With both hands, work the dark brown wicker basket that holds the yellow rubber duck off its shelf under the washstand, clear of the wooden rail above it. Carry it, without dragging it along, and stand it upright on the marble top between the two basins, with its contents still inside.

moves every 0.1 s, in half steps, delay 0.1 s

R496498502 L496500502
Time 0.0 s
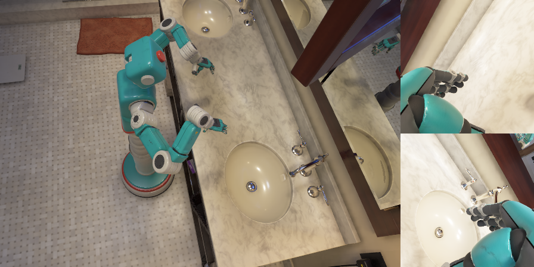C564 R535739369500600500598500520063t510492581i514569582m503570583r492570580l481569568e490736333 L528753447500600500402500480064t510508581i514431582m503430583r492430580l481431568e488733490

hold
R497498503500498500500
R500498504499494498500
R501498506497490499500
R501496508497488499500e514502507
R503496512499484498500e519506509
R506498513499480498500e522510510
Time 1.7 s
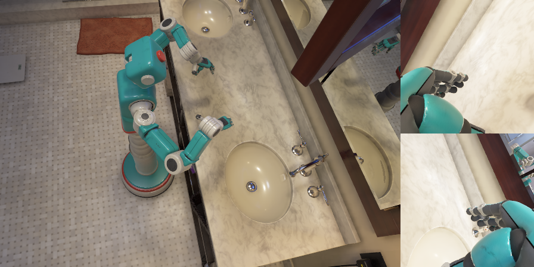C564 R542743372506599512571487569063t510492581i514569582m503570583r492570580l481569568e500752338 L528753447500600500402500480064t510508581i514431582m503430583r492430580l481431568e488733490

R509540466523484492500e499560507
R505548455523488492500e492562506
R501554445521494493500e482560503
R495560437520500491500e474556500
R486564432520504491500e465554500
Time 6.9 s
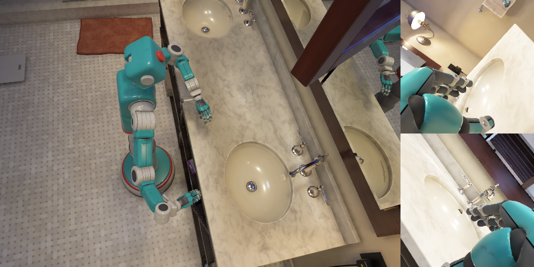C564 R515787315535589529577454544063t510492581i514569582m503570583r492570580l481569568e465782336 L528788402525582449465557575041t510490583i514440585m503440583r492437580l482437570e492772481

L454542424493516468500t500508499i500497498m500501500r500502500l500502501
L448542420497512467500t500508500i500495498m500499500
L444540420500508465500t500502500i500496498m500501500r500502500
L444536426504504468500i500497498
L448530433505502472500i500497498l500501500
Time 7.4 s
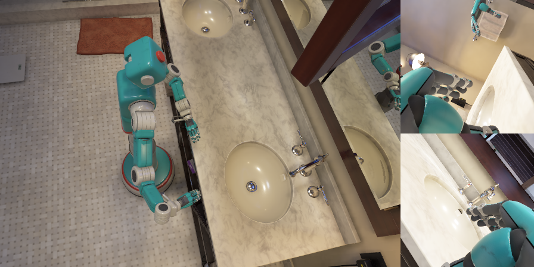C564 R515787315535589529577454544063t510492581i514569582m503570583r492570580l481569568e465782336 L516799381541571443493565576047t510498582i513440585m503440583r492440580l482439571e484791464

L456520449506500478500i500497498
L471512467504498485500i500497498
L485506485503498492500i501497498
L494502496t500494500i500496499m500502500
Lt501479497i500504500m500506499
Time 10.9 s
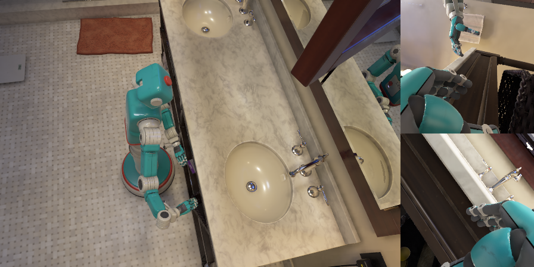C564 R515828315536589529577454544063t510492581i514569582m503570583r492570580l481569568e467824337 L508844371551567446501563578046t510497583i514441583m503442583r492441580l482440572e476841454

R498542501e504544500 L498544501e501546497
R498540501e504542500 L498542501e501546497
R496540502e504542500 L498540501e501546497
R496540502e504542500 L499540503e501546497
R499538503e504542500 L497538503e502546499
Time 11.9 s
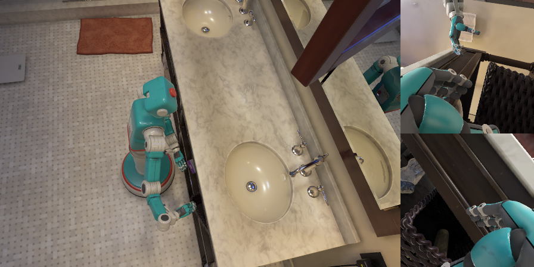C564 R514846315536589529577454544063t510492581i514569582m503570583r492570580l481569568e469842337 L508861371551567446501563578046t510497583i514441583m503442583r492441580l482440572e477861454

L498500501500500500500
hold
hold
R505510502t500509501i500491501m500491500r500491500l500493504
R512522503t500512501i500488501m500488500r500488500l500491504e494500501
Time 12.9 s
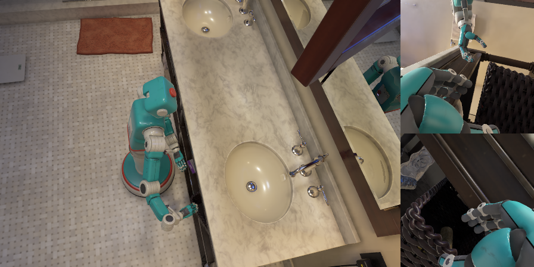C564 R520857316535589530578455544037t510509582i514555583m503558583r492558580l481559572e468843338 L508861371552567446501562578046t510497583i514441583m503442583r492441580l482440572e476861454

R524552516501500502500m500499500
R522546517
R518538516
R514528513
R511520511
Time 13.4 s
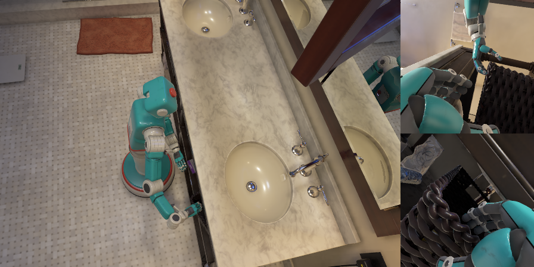C564 R526868320534589530578455544042t510505582i514557582m503557583r492557580l481559572e471847341 L508862371552567446501562578046t510497583i514441583m503442583r492441580l482440572e476861454

R505510507
hold
hold
Rt500503500i500494501m500495500r500495500l501496500
Rl501495500
Rm500495500r500495500l500495500
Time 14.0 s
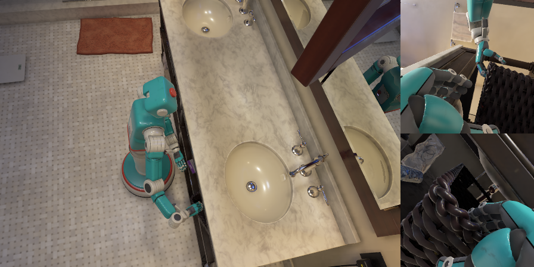C564 R527870321534589530578455544038t510506582i514554583m503554583r492555580l482556572e472847342 L508862371551567446501562578046t510497583i514441583m503442583r492441580l482440572e476861454

Rt500503500i500495500m500495500r500495500l500496500
Rt500503500i500494500m500495500r500495500l500496500
Rt500504500i500493500m500495500r500495500l500496500
Rt500505500i500493500m500495500r500495500l500496500
Rt500505500i500493500m500495500r500495500l500496500
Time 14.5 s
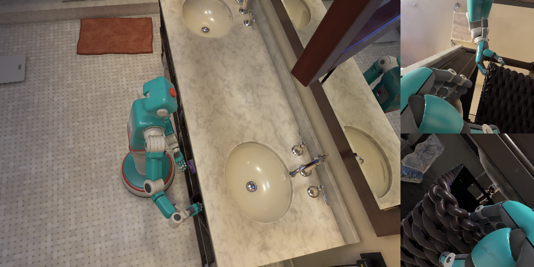C564 R527870321534589530578455544025t510511583i514545583m503547583r492547580l482549572e472847342 L508862371551567446501562578046t510497583i514441583m503442583r492441580l482440572e476861454

Rt500506500i500493500m500495500r500495500l500495500
Rt500506500i500493500m500494500r500494500l500495500
Rt500502500i500493500m500494500r500495500l500495500
Rt500501499i500494499m500494500r500494500l500495500
Rm500494500r500494500l500495500
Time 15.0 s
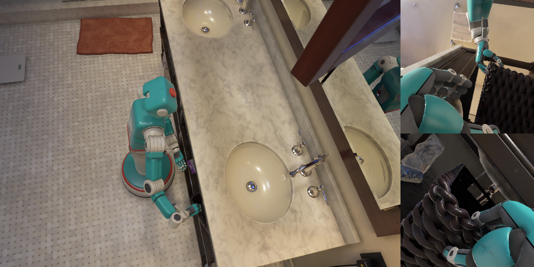C564 R527870321534589530578455544012t510515583i514535584m503538583r492539581l482542572e472847342 L508862371551567446501562578046t510497583i514441583m503442583r492441580l482440572e476861454

Rt500506499i500497499m500499499r500492500l500493500
Rt502523493i499490495m500497497r500493500l501491500
Rt505536482i498482490m501493495
R497498503t507541470i497479486m501491494r502492496l502496498
R490500517500506500500i498481488m500493496r502492495l504493497
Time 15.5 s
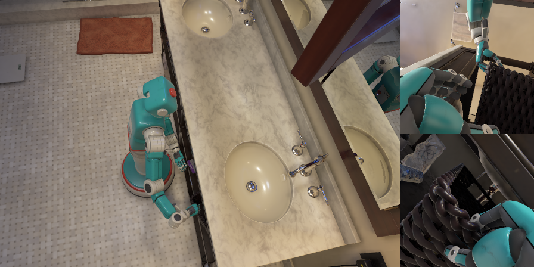C564 R527870321534589530578456544004t510517582i514530582m504532580r491531582l480535574e472847342 L508862371551567446501562578046t510497583i514441583m503442583r492441580l482440572e476861454

R482500534502514499500t507540471m500494497
R476500550501520497500r503492495l503496498
R472498557503522497500m501494496r503493496
R471498560503522497500
R471498558501520497500
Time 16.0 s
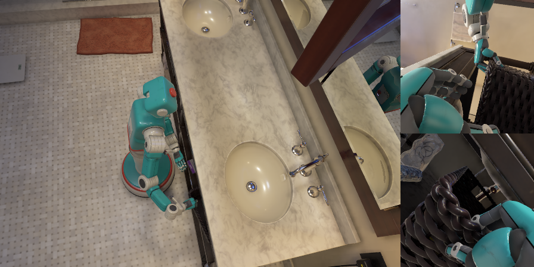C564 R522870331537590525583456534003t510518582i513531582m502531580r490530581l481533572e460855354 L508862371551567446501562578046t510497583i514441583m503442583r492441580l482440572e476861454

R470500556501518497500
R471500554501518497500t506539472i498480487r503493496l502498499
R475498543501514497500
R481498532501510497500t504533482i498484491m501495497r503495497l501499500
R490498517t501513496i499494497m500498499r501498499
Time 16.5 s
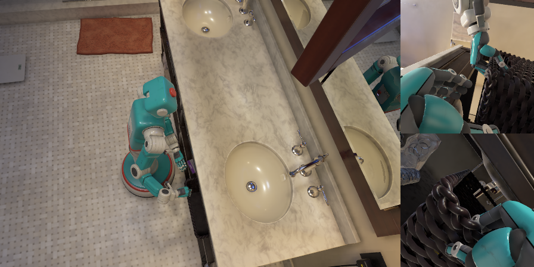C564 R515870343540590519588457521003t510518582i514531582m502531580r491530581l481533572e451858368 L508862371551567446501562578046t510497583i514441583m503442583r492441580l482440572e476861454

Rt500499500i500501500m500501500r499501500l500501500
Rt500497500i500503500m500503500r498504500l500503500
Rt500496499i501505500m500505500r500503499l500505500
Rt500493500i501516500m500513502r500516500l500514500
Rt500496500i501514500m500512502r501515500l500513500
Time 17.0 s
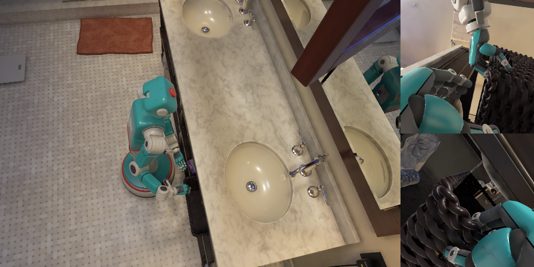C564 R515870345541589519587456520012t510514581i513535582m502536580r490534580l481537572e450858369 L508862371551567446501562578046t510497583i514441583m503442583r492441580l482440572e477861453

Rt500501500m500509501r501509500
Rt500503500i500503500r501504500l501504500
Rm500502500r501502500
Rt500496501i500505501m500506501r501507500l501506500 Lt500497500i500502500m500502500r500503500l500502500
R501498491 L499496498502500499500t500491500i500505500m500503500
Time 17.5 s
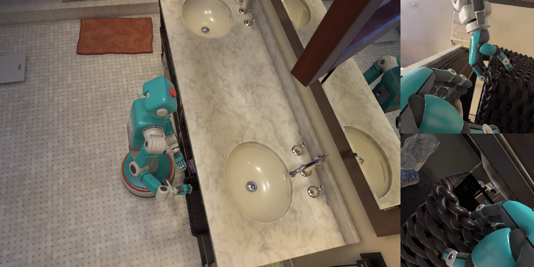C564 R515870345541589519587455520025t510513582i514548582m502547582r491548580l482549572e450858369 L508862371551567446501562578046t510497583i514442583m503442583r492441580l482440572e477861453

R504498479498500501500t500497500i500504500l500504500 L501492497506500499500t500498500i500502500m500502500
R505498472496500502500 L502488495509498501500t500487498i500508499m500505499
R506498469496500502500 L501488493509498501500t500503499i500499500m500499500
R508498464494500502500 L503488492511498500500m500499500e522490486
R510498457494500502500 L504490490511498500500t500507500e529486486
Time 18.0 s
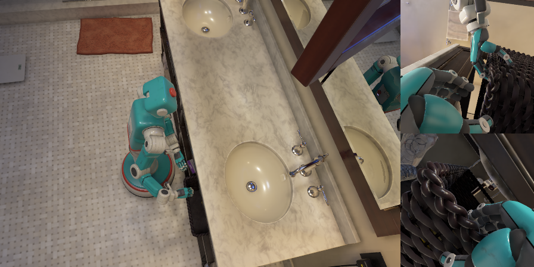C564 R516870338540590517588457521033t510509582i514553583m502552583r492553580l482554572e453857363 L509860369552570451501557582034t510490582i513447583m503445582r492444580l482442572e480860450

R512496451494500502500 L507490486513496499500e529484481
R512496447493500503500 L506490484515496500500e527482476
R513496440493498503500 L507492482517496499500e527480471
R515496437493498503500 L509494481517496499500e527478471
R512496447493500503500 L508496483513498501500e524478475
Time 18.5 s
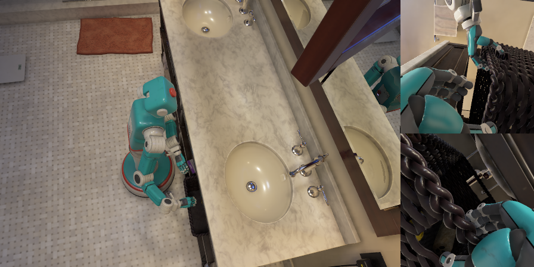C564 R520869324537592513589461524033t510509582i514553583m502552583r492553580l482554572e460853351 L511858365553576462498546589041t510494582i514444583m503444582r492444580l482442572e487855444

R508496464 L503498488509498501500e519482483
R505496481
L500498500502500499500
hold
hold
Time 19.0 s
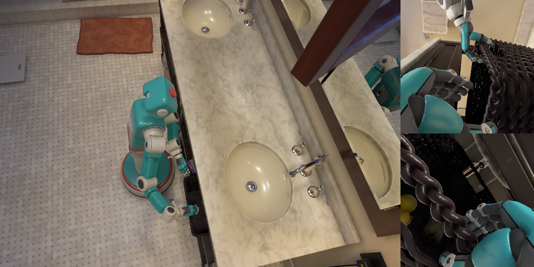C564 R522869317536593510589462525033t510509582i514553583m502552583r492553580l482554572e463851347 L513858363553578468497540591041t510494582i514444583m503444582r492444580l482442572e489852442

R496500502 L504508494501500497500
R494500502498502501500 L510516487502502495500e511490491
R492498501500506500500 L513522486505504491500e520482491
R492498501500506500500 L516524487508506488500
R491498499500506500500 L519528490510508487500
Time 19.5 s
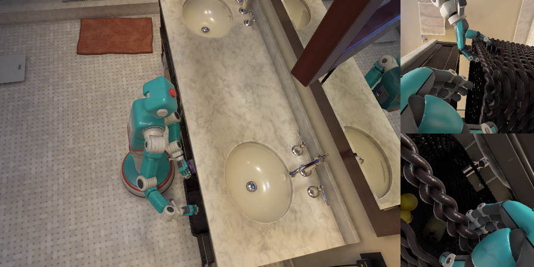C564 R521869317536593509590462523033t510509582i514553583m502552583r492553580l482554572e462852348 L515861361556577469500538593041t510494582i514444583m503444582r492444580l482442572e492850440

R489498500500506500500 L522532491510508487500
R489498500500506500500 L522534495505506491500
R491498499500506500500t500505500i500495500m501495500r500495500l500496500 L521530498t500494500i500505500m500505500r500505500l500507500
R494500501500506500500 L519524498
R494500501501504497500i500498500m500499500l500496500 L515520500t500494500i500505500m500505500r500505500l500505500
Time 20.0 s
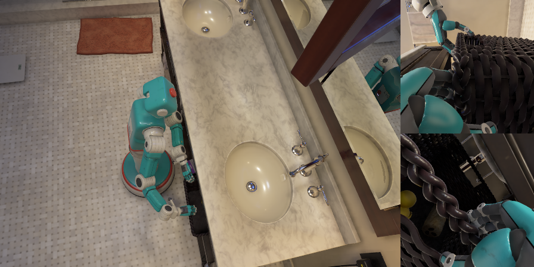C564 R519869316537593507591463518029t510511582i514551583m503550583r492551580l482552572e460852350 L522870359560574470507533594035t510492582i513447583m503446582r492446580l482446572e493848438

Rt501518495i500491498m500495498 Lt500495500m500501500r500505500l500504500
Rt500507499i500496499m500497499 Lt501483496i500509498m500503499
R499498503t500497500i500501500m500499500 Lt503471488i500517496m500507498
Rt499498502i500499501m500497501r500495500l500496500 L502504504501500497500t503474488m500507498
Rm500496501 Lt504475483i500516494m500508497
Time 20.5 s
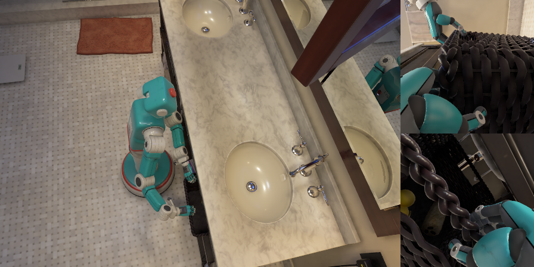C564 R519869316538592507591462516017t510519581i514546582m503546582r492548580l482549572e460852350 L523871358560574470507533594010t511475579i513457581m503454581r492452580l482451572e493848438

Rm500495500r500495500l500496500 Li500511496m500505498
Rt500503500i500496500m500495500r500495500l500495500 Lt504475483m500502500
Rt500504500i500496500m500495500r500495500l500494500 Li500508498
Ri500495500m500495500r500495500l500494500
Rt500504500i500495500m500495500r500494500l500494500
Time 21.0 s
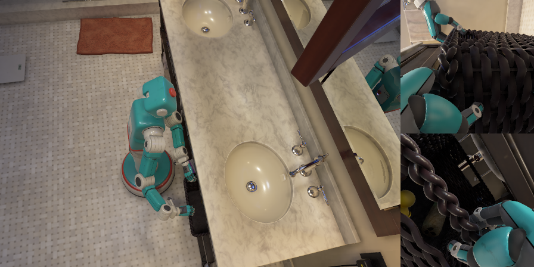C564 R519869316538592507591462516006t510523582i514540583m503538583r492540581l482541572e460852350 L523871358560574471506532595005t511474579i513460580m503459580r492452580l482451572e493848438

Rt500504500i500495500m500495500r500494500l500494500
Rt500504501i500495500m500496500r500495500l500495500
Rt500504500m500499499
R494498507t502512495i499493497m500495498l501498499 L493504509
R484498520t504526483i498485492m501491495r500495500l501497499 L483504520497500499500
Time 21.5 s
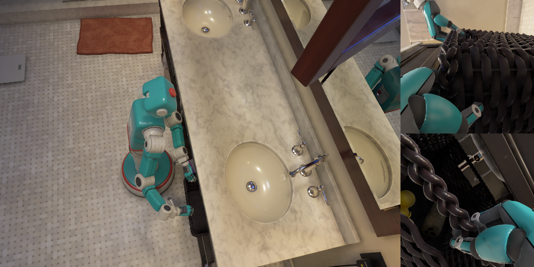C564 R519869316538592507591462516000t510527583i514534583m503533583r492533581l481535573e459853350 L523871359561574471506532595004t511473579i513460580m503459580r492452580l482451572e493848438

R477498532500498500500t507535470i498478486m501487493l501497499 L470504532497498499500
R471498539500496500500t508534468i498478485m502489492 L461502541498498496500t504478484i501510496m500502499
R468496542500494500500t508527474i498482487m502490493r500499499 L457500542498498496500t505474480i500520491m501511496r500509500l500509500
R468496542500494500500t506517485i499486490m500496497l501497499 L458500544499498498500
R473498538t506515486i499490493m500497499 L460500539499498498500
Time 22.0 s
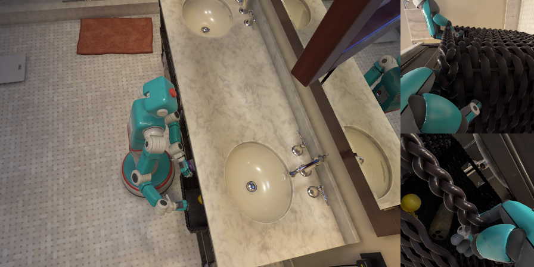C564 R512869325537592508590462519000t509545572i513525578m504524577r492528580l482532572e452854358 L516872367562574473503532595002t511471578i514459581m504459581r492457580l481456572e488855448

R478498531500498500500i499488492l500499500 L468500533499498498500m499510496r500507498l501504500
R485498522500498500500t506516485 L477500523
Ri499487491m500496497
hold
R498498501
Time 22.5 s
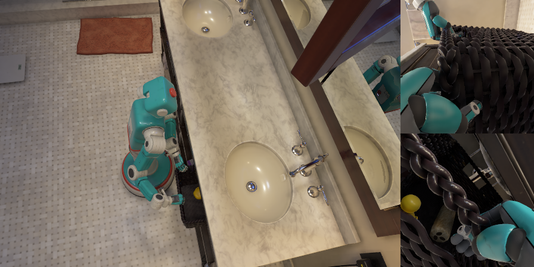C564 R508869330537592509590462521000t509545573i513526579m503524578r492528580l482530572e449855362 L511872373562574474503532595002t511472579i514460582m502460581r491460581l481459572e485857452

hold
R500500500
R504504498 L494500502
R506508498 L494498502
R508512499t504510492i499490494m500498499 L493498503
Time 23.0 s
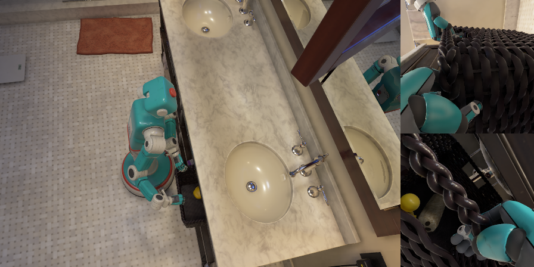C564 R509870330537592509590462521000t509546573i513526579m503524578r492528580l482530572e450855362 L510872373562574474503532595002t511472579i514460581m502460581r491460581l481459572e485857452

R508514499t503502498i500496498m500501501 L492498501
R507512497t501494503i500501501m499503502l500501500 Lt504473478i499518491m501510495
R504506498t500487506i501505502m499505503
Rt500488507i502504502 L494498502
Ri502503501
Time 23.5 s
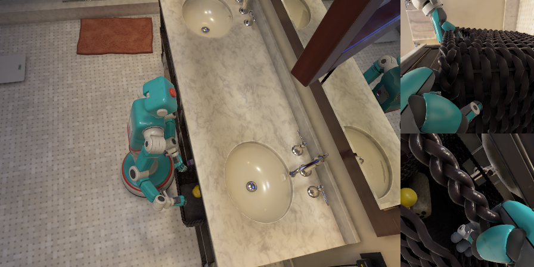C564 R511873329537592509590462521000t509542574i514529581m503525579r492528580l482531572e451856361 L510871372562574474502531595002t511472579i513460581m502460581r491460580l481459572e485857451

Rl500501500
Ri501502500
Ri501502500 L496498500t502479487i500513495m501508496
Rt498491505l499501500 L496498495t500487493i500508497m501505497r501503499l501502499
Ri501503500m499504502 L498498490t499493497i501504499m501503498r501502499l501501499
L498498486t499496499i501502500m500502499r501501500l501501500
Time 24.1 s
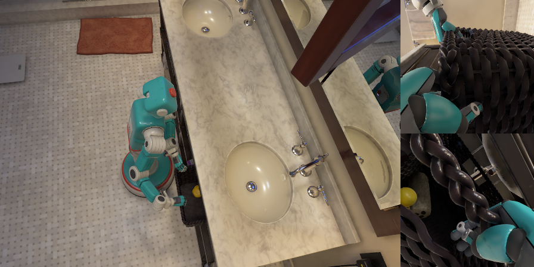C564 R511873329537592509590462521000t509540577i515530580m503527580r492528580l482532571e451856361 L510871372562574474502531595003t510474580i513460581m503460581r492461580l481460572e485857450

L500498485t499499500i501500500m500501499l501500500
L499498487t500500501i500499500m499500500r500499500
L499500492t502500500i500498501m500499501r500501499
Lm500497502
Lt503499500m500497502r499500500
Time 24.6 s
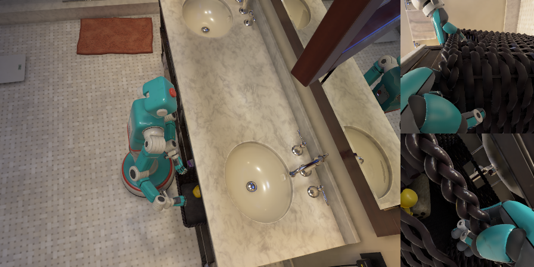C564 R511873329537592509590462521000t509538578i515531580m503527580r492528580l481533572e451856361 L510871368562574474502532595010t509479581i513458582m503460581r492461580l482460572e485857447

Lt502499500i500499500
hold
R485498496499502503500 L500500500498502501500t501499500m500499500
R458496488499508507500 L501502497500508504500
R438496483498508510500r500504500 L502502495501508506500t501499500
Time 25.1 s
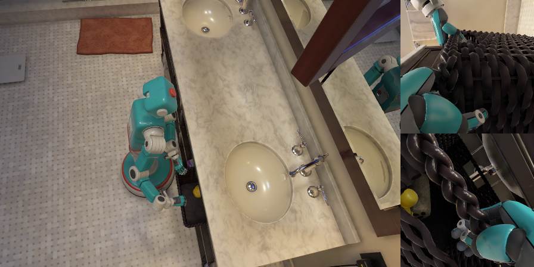C564 R509873329536593508591463520000t509538578i515531580m503527580r492528580l481533572e449855362 L510871368561574473503532595013t510480582i513457583m503457583r491461580l482460572e486856447

R433498481497506512500l501500500 L503500492501504508500t499499500
R433498481497504514500 L502500490501500508500
R433498481497502514500t499500500i500497499m500501501r500498500e478484499 L502500490504498509500
R436498484497502514500t502514490i498489495m500497499r500496500 L501500493506496508500i500501500m500501500
R459498489t506523476i497483489m501493495l500497499 Lt500499500
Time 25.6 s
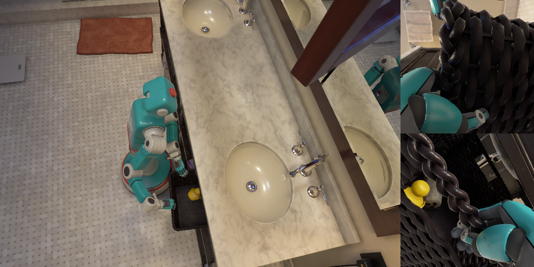C564 R492873323525597505595475517000t510539578i516531580m503527580r492531580l482535572e442850362 L511872366555579473503530595013t510480582i513457583m503457582r491461580l482460572e488854444

Ri497483489 L500498500t500499500
Rt505518482i499483489l501497499 Li500501500
Rt505514487i499486491l502497499 Lt500499500m500501500
Rt506513490i499486492m500497498l502497499
Rt506514488 Lt500499500i500501500
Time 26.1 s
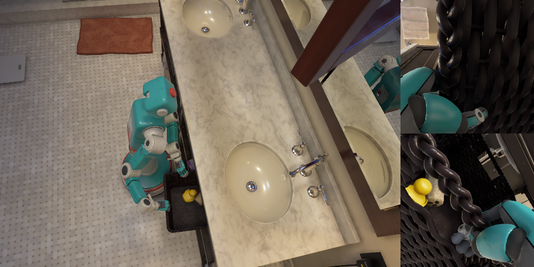C564 R489873322523597504596477517000t509545573i513527579m504524578r492528580l482533571e441850362 L511872365554580475501529596011t510479582i513458583m503458582r491461580l482459572e488854444

Ri499485490l501498499
R484498498499500503500i498484488l500499500 L499498498501500502500m500501500
R466496493499500507500 L500498496502498506500t500499500i500501500
R449496487498500512500t506514488 L501498493503498507500
R441496484497500514500i499486490l501498500 L501500493503498507500
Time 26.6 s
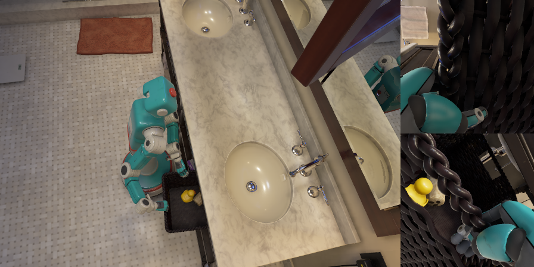C564 R485873321519598503597480517000t509544574i513526579m503523577r492528580l482532571e439848361 L512872365552582476500528596009t510478582i513460583m503459582r491461580l482459572e489853443

R436498484497500514500t505514489l501498499 L503500492505498507500t500498499i500501500m500501500
R435500484497502512500 L503500492503498507500
R435504486496502510500l501497499 L501500493501500506500
R437508485498502510500l500498500 L502502495
R437512485497502508500 L502502495499502503500
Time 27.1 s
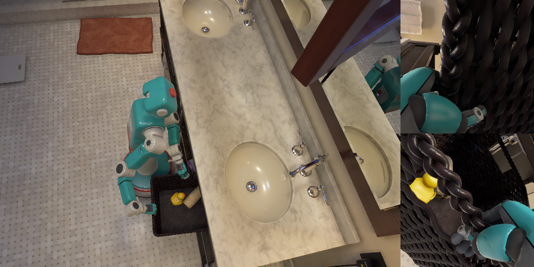C564 R468874317508600501598492517000t509544574i513526579m503523577r492528580l482532572e435842361 L512872362547586478497526597007t510477582i513460583m503460583r491460580l482459572e490851440

R437514485496504506500t506514489l501497499 L502502495500502504500
R438516487498504505500t506513489l502496498 L502500495
R438516487499504507500 L502502495499500503500
R438516487497504508500t505513490 L502502495
R438516487497504508500t505512491 L502500495r501501500
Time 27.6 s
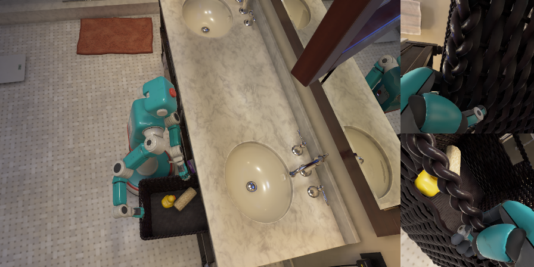C564 R452879313502600498599499515000t509544574i513526579m503523577r492528580l482532572e433839359 L513873360544587478498526597007t510477581i513460583m503460583r491460580l482459572e490850438

R445512489498504510500l500497499 L500500496500502500500
R455506491498504510500 L501500497
R472502495
L500498500
hold
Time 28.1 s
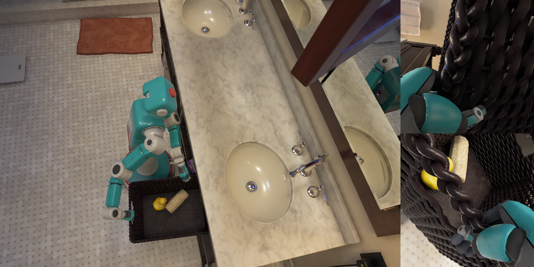C564 R441882310495600496599506513000t509544574i513525579m503523577r492528580l482532572e433837356 L514874359544587477499526597007t510477581i513460583m503460583r492460581l482459572e490850437

R498496501
hold
L499498503494500501500t501490497i500505498m500503499r500502499
L497500503482502499500t502480492i500511496m500506498r500503499l500501500
L498500505474504496500t504472484i500516493m500508496r500505498l500502500
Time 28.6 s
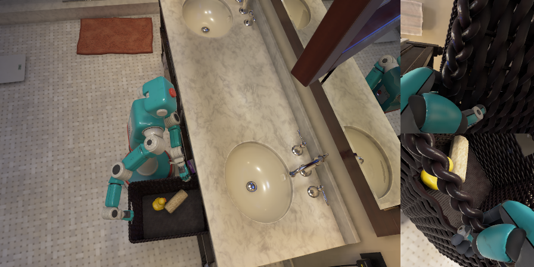C564 R441882310495600496599505513000t509544574i513525578m503523577r492528580l482532572e433837356 L514874359544585472499531595004t510475581i514462582m503461582r492460580l482459572e490851438

Ri499486490l500496498 L498500505470504496500t505470479i499517491m501509495r500506498l500503499
R492492501 L491496504472502497500t506467474i500518490m501509495r501506497l500504499
R482486499499502503500i499486489 L484492503480502500500t507464470
R472478501l499497499 L475486502487502501500r501505498
R468476507t507518482i499487491l498498500 L470480506492502501500r500504498
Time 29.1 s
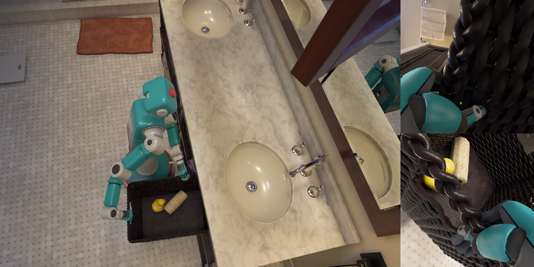C564 R438880310494600496599507512000t509544574i513525578m503523577r492528580l482531571e432835356 L511873359545579458501546589003t510476581i513464581m504463582r492462580l483459572e485855442

R464474518503502497500i499488492 L468478512493504503500
R463472525504502494500 L468476518493504505500
R459472537504504494500t506515486i499486489 L469478524493506505500
R458474549503508492500t506516485i499486490 L470480530494510502500
R449478559501512491500 L468484527495514504500
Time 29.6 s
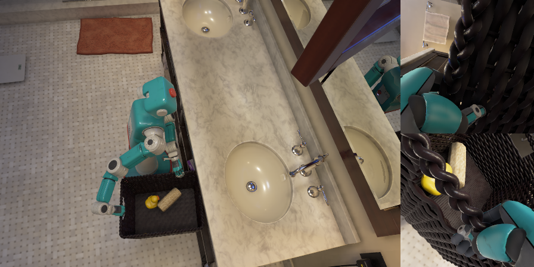C564 R429873318498600498600502510000t509545573i513525579m503523577r492528580l481532572e427832362 L503869364540580456502547588003t510476581i513464581m504463582r492462580l483459572e484857447

R439482561497516493500e484500548 L463492516493520505500
R427488549491518499500e493506535 L458500494493522505500
R422496531487520506500e498504516 L454506474493524505500
R434500513487516510500e500502500 L459508465493520505500e497498473
R453502503491512508500e501500493 L470504470494514502500e486504473
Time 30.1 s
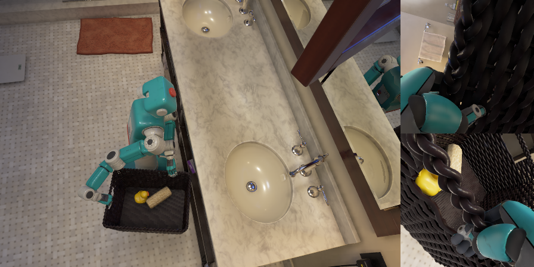C564 R412871328496599490600504495000t509546573i513526579m503524578r492528580l482532572e425833369 L493871361529582450515548587003t510476581i513464581m504463582r492462580l483459572e485856447

R474500500494506507500e501500493 L481500482494508501500i499515492l499504499e487504484
R487498501 L491496493e495500493
hold
L498492501
Ri499487491
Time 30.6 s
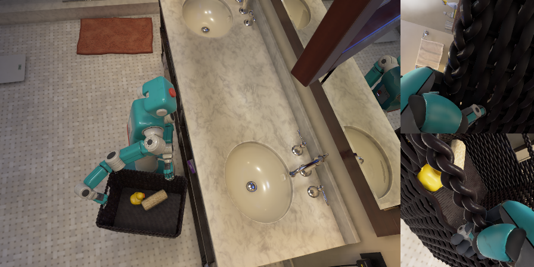C564 R408872327493599488599507492000t509546573i513526579m503524578r492528580l482532572e425832369 L491871358527582449518548586003t510476581i515464581m504463582r492462580l482459572e483857444

R498498501502502499500l498498499 L498494501496502502500
R498498501504502500500 L498494501502502504500
R498498501507500501500 L498494501506502504500
R499498503510500502500 L498494501509500505500
R497498503512500503500l497498500 L498494501511500506500t508464469m499507496l500505499
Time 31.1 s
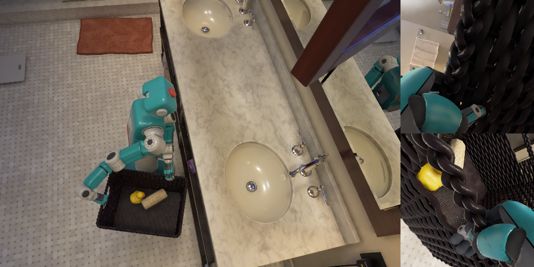C564 R408872328491599493599508492000t509546573i513526579m503524578r492528580l482532571e425832368 L491871358525585454517542589003t510476581i515464581m504463582r492462580l482459572e485855442

R497498503513500505500 L498494501512502508500
R499498503510500504500 L498494501511502506500
R498498501508500503500 L498494501506500504500
R498498501504500500500l499497499 L498496501502500504500
hold
